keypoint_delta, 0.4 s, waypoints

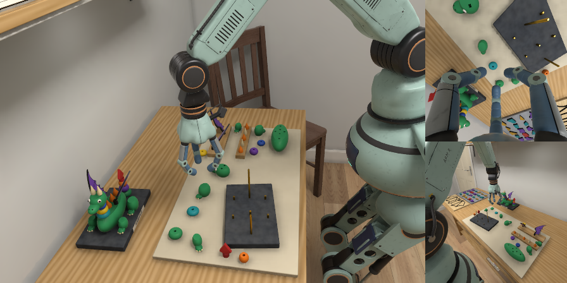R -73 527 716, 0 100 0, 26 0 -97, 36, tips 0 -28 146, 21 12 145, -21 12 145. Base. Camera 684, -4 54 84, 100 8 0

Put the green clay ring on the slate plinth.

R426594411486500503514500498t500498501i504503501m496503501 B500500500
